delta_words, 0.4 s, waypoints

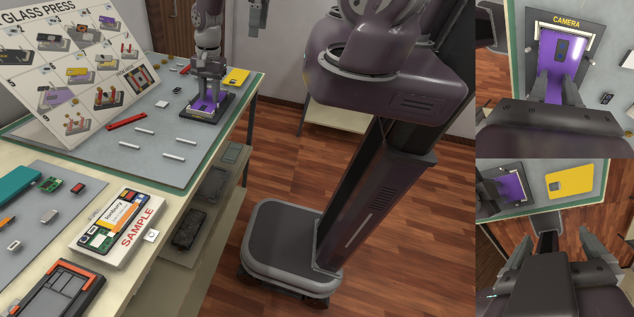R 73 196 808, 0 100 0, 30 0 95, 94. L -68 370 682, 1 100 -1, -95 1 30, 30. Base. Camera 1253, 4 68 73, 100 -6 0

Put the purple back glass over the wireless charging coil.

R away 1 tipaway 0 L right 2 down 1 near 1 tipaway 0 close 1 B500500500
